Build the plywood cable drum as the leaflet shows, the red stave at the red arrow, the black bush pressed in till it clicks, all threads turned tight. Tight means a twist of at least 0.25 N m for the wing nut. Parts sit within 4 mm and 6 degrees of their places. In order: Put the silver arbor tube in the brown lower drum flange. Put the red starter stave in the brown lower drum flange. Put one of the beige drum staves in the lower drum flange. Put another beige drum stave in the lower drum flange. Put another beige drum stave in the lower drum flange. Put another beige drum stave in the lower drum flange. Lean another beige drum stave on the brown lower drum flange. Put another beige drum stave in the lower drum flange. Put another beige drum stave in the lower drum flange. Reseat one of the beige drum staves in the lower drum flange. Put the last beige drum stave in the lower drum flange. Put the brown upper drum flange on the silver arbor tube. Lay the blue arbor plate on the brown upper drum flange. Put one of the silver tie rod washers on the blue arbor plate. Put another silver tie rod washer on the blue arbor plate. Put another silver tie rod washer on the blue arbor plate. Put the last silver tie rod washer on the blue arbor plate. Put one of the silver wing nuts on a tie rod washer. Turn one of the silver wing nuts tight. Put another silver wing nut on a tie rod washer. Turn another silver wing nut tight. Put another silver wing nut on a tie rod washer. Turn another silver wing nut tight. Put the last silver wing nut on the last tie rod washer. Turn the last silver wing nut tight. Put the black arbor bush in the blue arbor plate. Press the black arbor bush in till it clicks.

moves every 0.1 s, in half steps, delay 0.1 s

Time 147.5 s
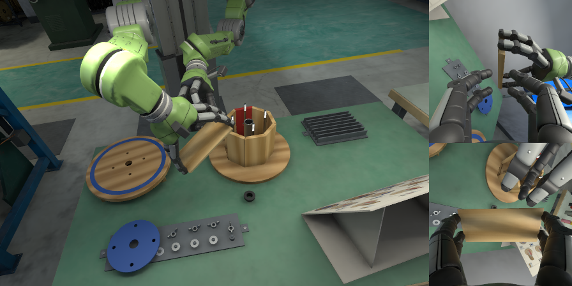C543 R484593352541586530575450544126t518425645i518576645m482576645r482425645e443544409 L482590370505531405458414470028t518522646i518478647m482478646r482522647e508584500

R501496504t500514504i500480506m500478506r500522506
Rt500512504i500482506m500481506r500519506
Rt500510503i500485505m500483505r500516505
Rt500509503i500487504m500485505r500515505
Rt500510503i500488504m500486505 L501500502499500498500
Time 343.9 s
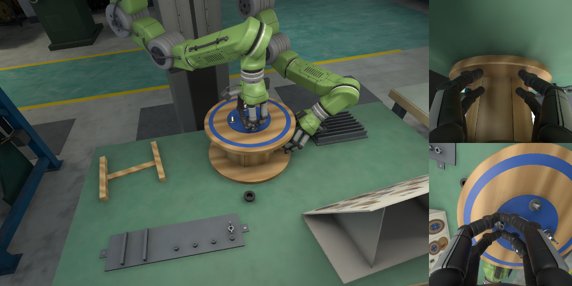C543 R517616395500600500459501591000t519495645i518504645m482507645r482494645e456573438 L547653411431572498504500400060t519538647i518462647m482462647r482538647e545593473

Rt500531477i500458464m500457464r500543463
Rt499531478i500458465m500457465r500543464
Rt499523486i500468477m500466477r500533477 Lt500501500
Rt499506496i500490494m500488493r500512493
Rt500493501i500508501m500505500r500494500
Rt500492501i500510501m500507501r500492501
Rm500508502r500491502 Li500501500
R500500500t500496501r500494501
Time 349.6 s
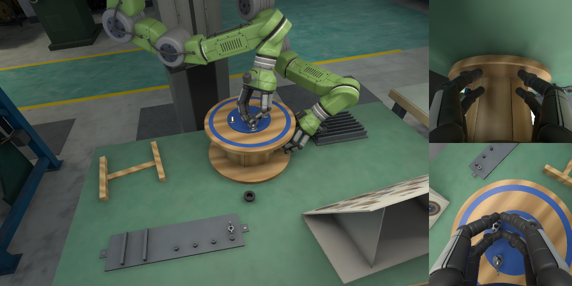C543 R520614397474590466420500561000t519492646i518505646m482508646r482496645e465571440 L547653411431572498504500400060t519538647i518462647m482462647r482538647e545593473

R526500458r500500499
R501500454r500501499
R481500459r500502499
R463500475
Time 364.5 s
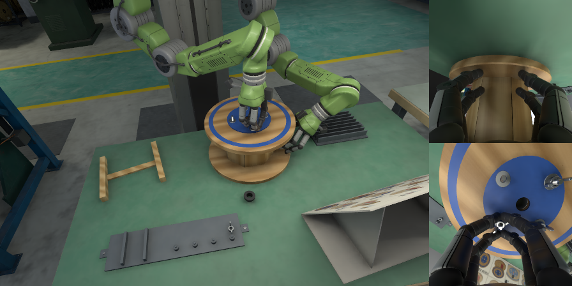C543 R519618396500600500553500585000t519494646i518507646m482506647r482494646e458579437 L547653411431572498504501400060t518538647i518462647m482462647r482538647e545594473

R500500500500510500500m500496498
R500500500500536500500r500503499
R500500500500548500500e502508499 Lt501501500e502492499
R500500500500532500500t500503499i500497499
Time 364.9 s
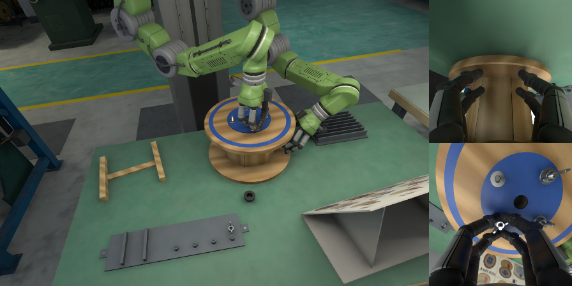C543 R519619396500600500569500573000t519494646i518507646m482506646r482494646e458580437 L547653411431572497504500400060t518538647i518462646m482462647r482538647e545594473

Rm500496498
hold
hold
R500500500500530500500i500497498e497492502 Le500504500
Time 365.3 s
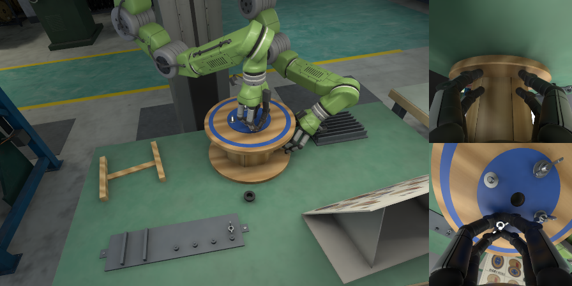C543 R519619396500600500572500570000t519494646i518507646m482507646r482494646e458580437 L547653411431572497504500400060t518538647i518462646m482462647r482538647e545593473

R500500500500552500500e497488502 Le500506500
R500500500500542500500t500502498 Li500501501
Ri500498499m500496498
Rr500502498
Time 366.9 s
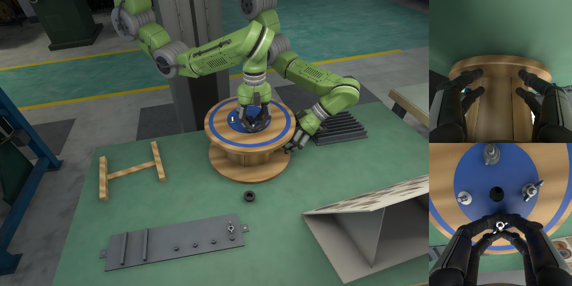C543 R519619396500600500600500506000t519493646i518506645m482507645r482495645e458580437 L547653411431572498504500400060t519538647i518462647m482462647r482538647e545594473

R500500500500520500500
R500500500500536500500m500497499
R500500500500544500500r500500499
R500500500500544500500
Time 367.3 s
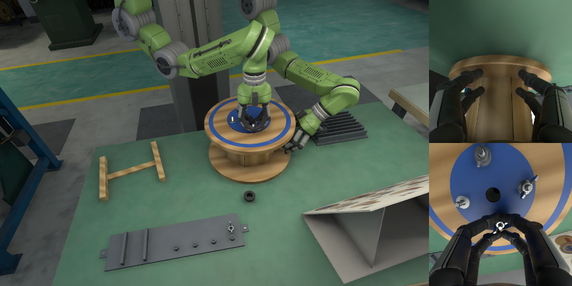C543 R519619396500600500599500487000t519493646i518505645m482508646r482495645e459581437 L547653411431572498504500400060t519538647i518462647m482462647r482538647e545594473

R500500500500530500500i500501500
Ri500501500
Re492480506 Le500494500
Re491480504 Lt500500501
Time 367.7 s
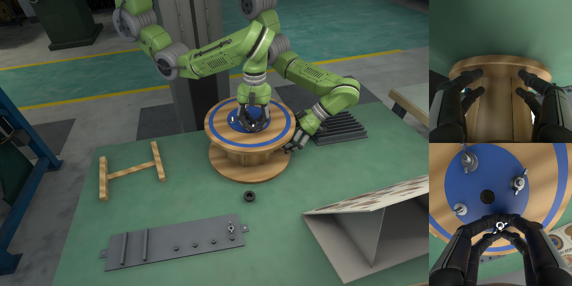C543 R519619396500600500597500476000t519493646i518505645m482508646r482495644e459581437 L547653411431572498504500400060t519538647i518462647m482462647r482538647e545594473

Rt500502499
Re494482505 Le498504501
Lt501500500
hold
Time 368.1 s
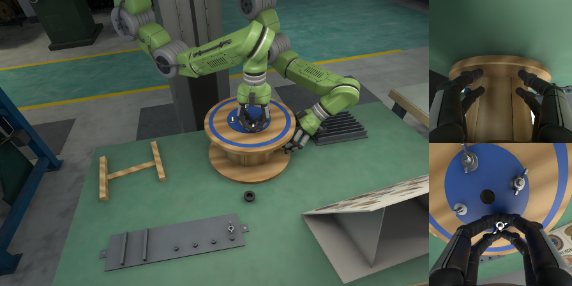C543 R519619396500600500597500476000t519492646i518505645m482508646r482495644e458579437 L547653411431572497504500400059t518538647i518462647m482462647r482538647e545593473

hold
R500498500500458500500
R500496500500416500500t500498500i500505501m500500499r500496501
R498480501500434500500t500491500i500510501m500507500r500492501 Lt501501500
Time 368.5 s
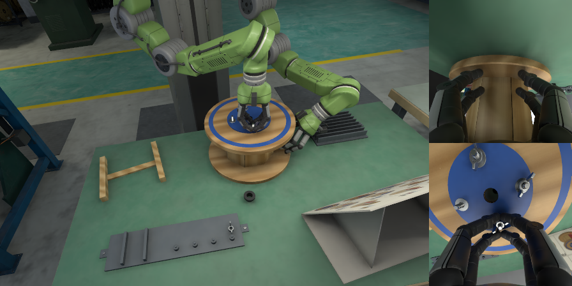C543 R519618396500600500600500506000t519493645i518508645m482507645r482493645e458577437 L547653411431572498504500400060t518538647i518462647m482462647r482538647e545593473

R497464500500474500500t500488501i500512502m500511502r500489502
R498456494i500509501m500510501 Li500501500
R495458486500502500500t500497501i500504501m500505501
R490472467r500499500 Lt501501500
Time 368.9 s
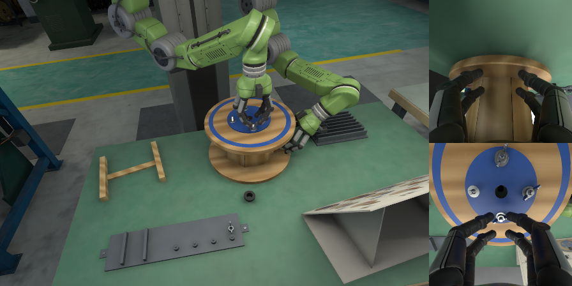C543 R518610394500600500598500518021t519481647i518518647m482517646r482483647e458572437 L547653411431572498504500400060t518538647i518462646m482462647r482538647e545593473

R482490446500502500500t500501500i500499500e505476484 Le498504501
R475510424500504500500t500501500m500499500e509488473
R470526407t500501500e511502464
R469538396500504500500t500501500i500499500
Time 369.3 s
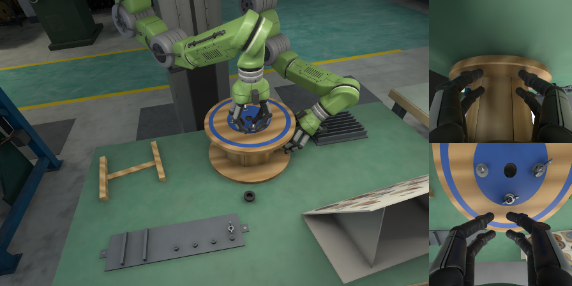C543 R514612380500600501599500516019t519482647i518518647m482517647r482483647e460570431 L547653411431572497504500400060t518538646i518462646m482462647r482538647e545595473

R467544390497506500500r500501500 Lt501500500
R466552393t500501500 Li500501501
R466558395497504500500i500499500m500499500
R467562400
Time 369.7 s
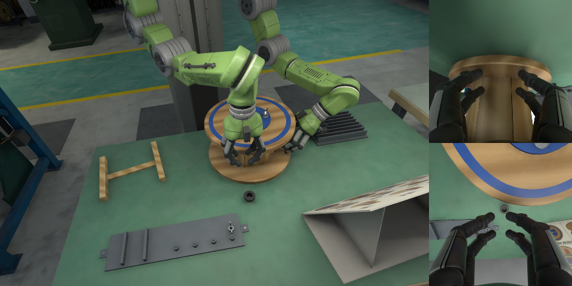C543 R507622357500600501599500513017t519484647i518517647m482517647r482484646e463572419 L547653411431572498504500400060t518538646i518462646m482462647r482538647e545595473

R466566403497504500500
R467568407497504500500
R472568416
R478564434496502498500
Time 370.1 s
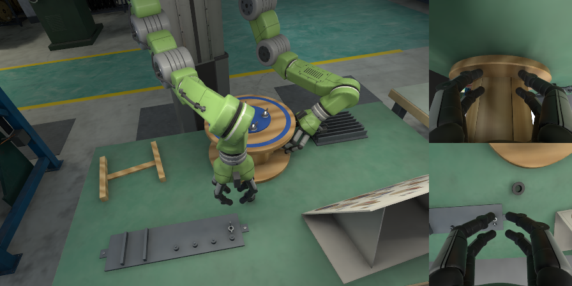C543 R500636338500600501599500510017t519484647i518516647m482516647r482484646e465573406 L547653411431572498504500400060t518538646i518462646m482462647r482538647e545595473

R484560452
R489552473497502500500 Lt501501501
R496540488 Li500502501
R500524497
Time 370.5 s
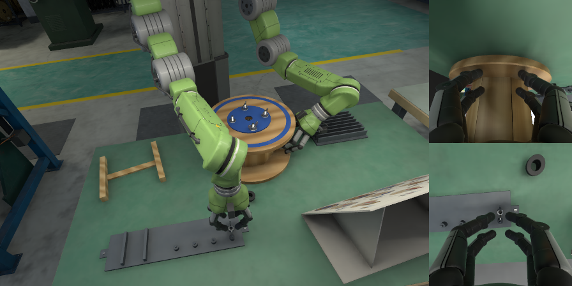C543 R497647330500600501600500509017t519484647i518516647m482516647r482484646e465574400 L547653411431572498504500400060t518538647i518461647m482462647r482538647e545595473

R501512502
hold
hold
hold
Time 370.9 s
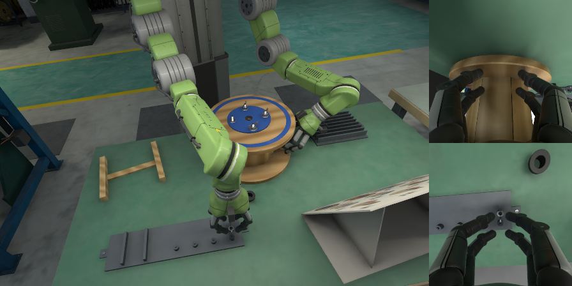C543 R497649330500600500600500509017t519484647i518516647m482516647r482484646e465575400 L547653411431572498504500400060t518538647i518462647m482462647r482538647e545595473

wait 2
R498510511
R497520520
R497528520500498500500
R500526513 Lt501502500
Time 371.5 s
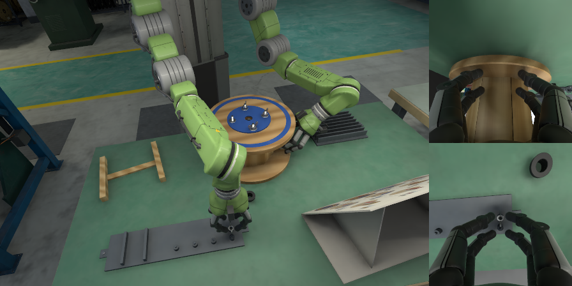C543 R497652333500600500600500510017t519484647i518516647m482516647r482484646e465577402 L547653411431572498504500400060t518538647i518462647m482462647r482538647e545595473

R500526507
R500522503
R500514500
R500504500
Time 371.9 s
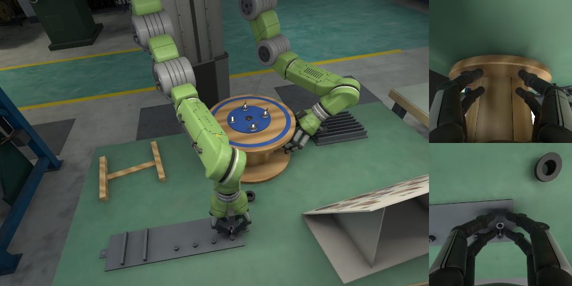C543 R497657334500600500600500510017t519484647i518516647m482516647r482484646e465578402 L547653411431572498504501400060t518538647i518462647m482462647r482538647e545595473

hold
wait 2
Rt500503500i500497500m500497500r500502500
Rt500505500i500494500m500495500r500505500
Rt500505500m500495500
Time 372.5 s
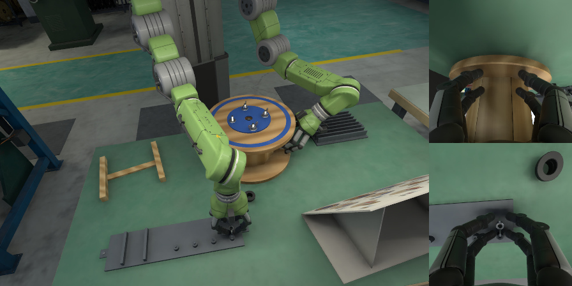C543 R497657334500600500599500510014t519485647i518515647m482515647r482485646e465578402 L547653411431572498504501400060t518538647i518462647m482462647r482538647e545595473

Rt500505500i500494500m500495500r500505500 Lt501501500
Rt500505500i500494500m500495500r500505500 Li500502500
Rt500505500i500494500m500495500r500505500
R498496501t500505500m500495500r500505500
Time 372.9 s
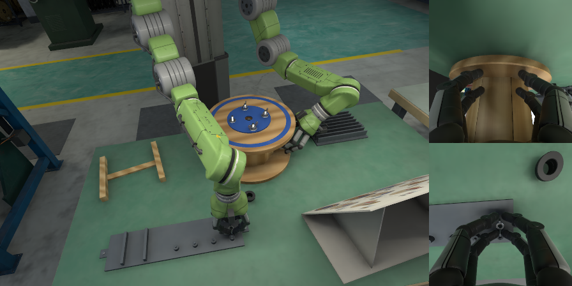C543 R497657334500600500599500510000t519492647i518508647m482509647r482490647e465578402 L547653411431572498504501400060t518538646i518462647m482462647r482538647e545595473

R498480501t500506497i500491495m500491496r500509496
R500462503t500518489i500473483m500473483r500527484
R501444512500492500500t500528480i500460468m500459468r500541468
R505434526500480500500t500531477i500457463m500456462r500544463
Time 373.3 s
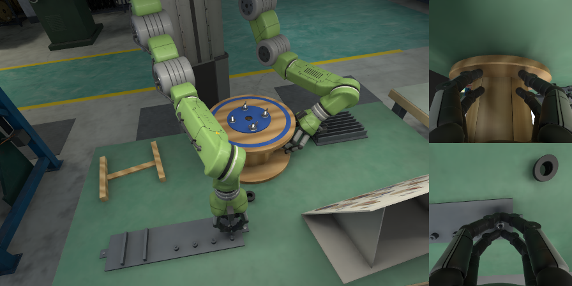C543 R497652334500600500599500511000t519496645i518504646m482506646r482493646e464577404 L547653411431572498504500400060t518538646i518462646m482462647r482538647e545595473

R507426550500462500500m500457463
R509422568501446502500m500457464 Li500502501
R511422584501434502500
R513422593501426502500
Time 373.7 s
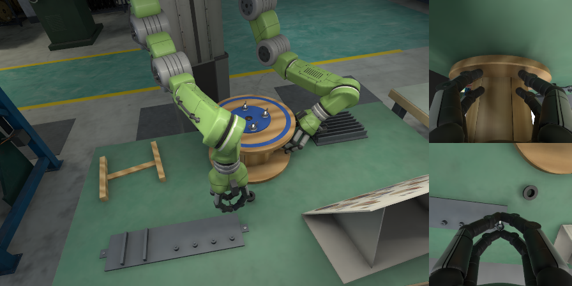C543 R498636345501600499592500540000t519496645i518505646m482506645r482493646e461577416 L547653411431572498504500400060t518538646i518462646m482462647r482538647e545595473

R513424600503422500500 Lt501501501i500502501
R516426604504420502500
R517434605502420503500
R518444607501420502500
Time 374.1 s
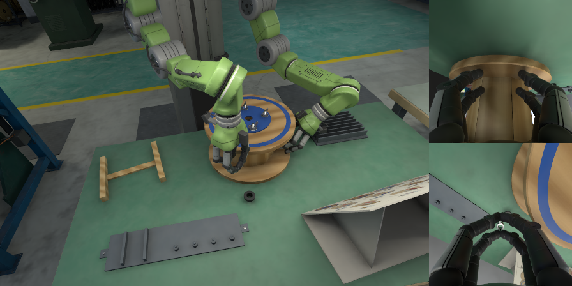C543 R502620366501600499556501583000t519496645i518505646m482506645r482493646e456572430 L547653411431572498504500400060t518538647i518462647m482462647r482538647e545595473

R518460610503422500500e472484556
R517474612504422502500e472498549
R517484608502428503500e471502542
R514490598501434502500e472502536
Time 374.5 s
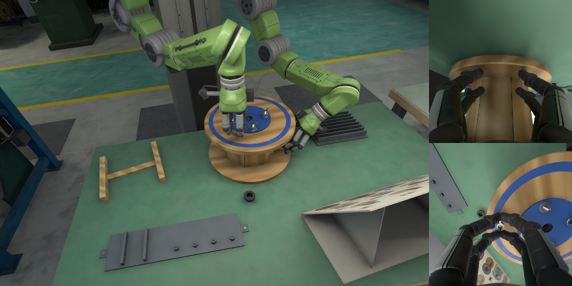C543 R505612389501600499504501600000t519496645i518505646m482506645r482493646e450571441 L547653411431572498504500400060t518538647i518462647m482462647r482538647e545595473

R513494583503444500500e475502527
R508498570503454500500 Lt501501500
R505500554503466500500
R502502539503474500500
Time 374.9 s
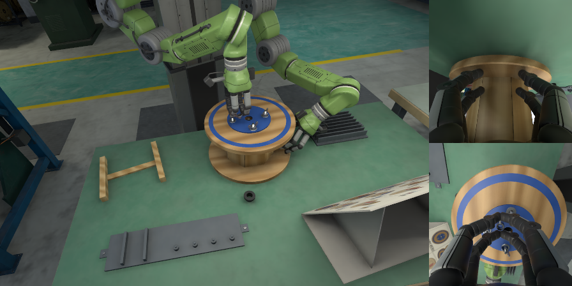C543 R508611405501600499467501594000t519496645i518505646m482506645r482493646e445571446 L547653411431572498504500400060t518538647i518462647m482462647r482538647e545595473

R501500522503484500500
R500500510
R501500504 Li500501500
hold
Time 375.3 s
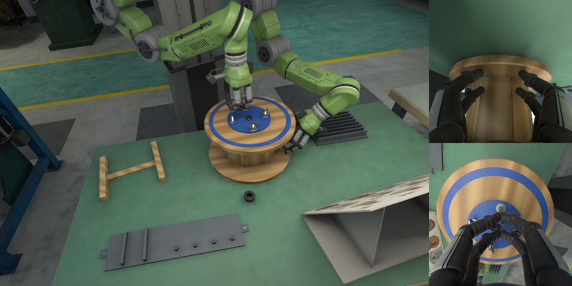C543 R508611410500600500458500591000t519496645i518505646m482506645r482493646e444570447 L547653411431572498504500400060t518538647i518462647m482462647r482538647e545595473

hold
hold
Lt501500500
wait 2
R485502494
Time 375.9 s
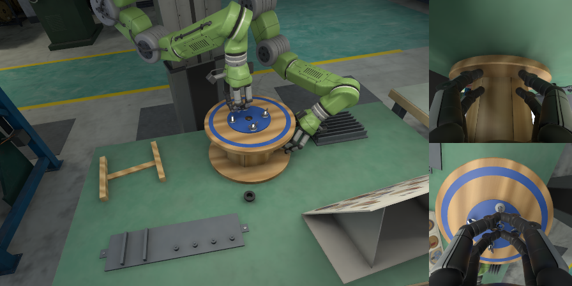C543 R508611410500600500458500591000t519496645i518505646m482506645r482493646e444570447 L547653411431572498504500400060t518538646i518462646m482462647r482538647e545595473

R470504487
R469504486
R474508489
R485512494 Li500501501
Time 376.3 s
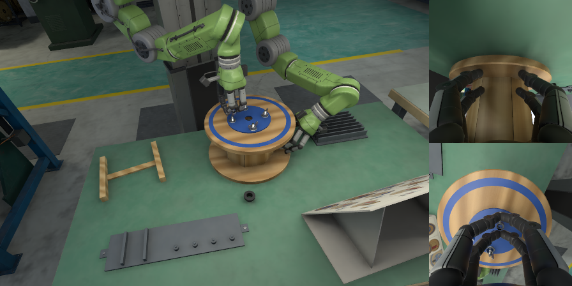C543 R502612407501600500458500591000t519496645i518505646m482506645r482493646e441571449 L547653411431572498504500400060t518538646i518462646m482462647r482538647e545595473

R496516498
hold
hold
R500500500
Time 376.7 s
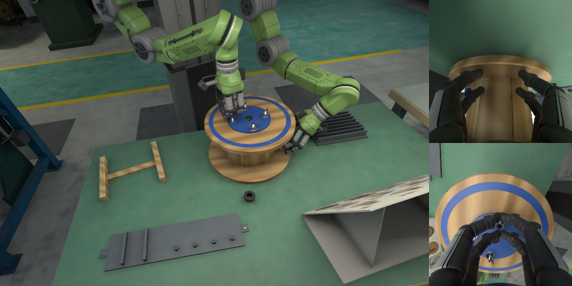C543 R502614407500600500458500591000t519496645i518505646m482506645r482493646e441572449 L547653411431572498504500400060t518538646i518462646m482462647r482538647e545595473

hold
hold
R500506500
R500510500
R500512500
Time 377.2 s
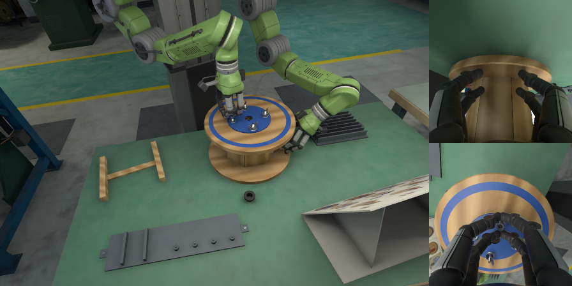C543 R502615407500600500458500591000t519496645i518505646m482506645r482493646e441572449 L547653411431572498504500400060t518538646i518462646m482462647r482538647e545595473

R500510500
hold
Li500501501
Rt499530478 Lt500500501
hold
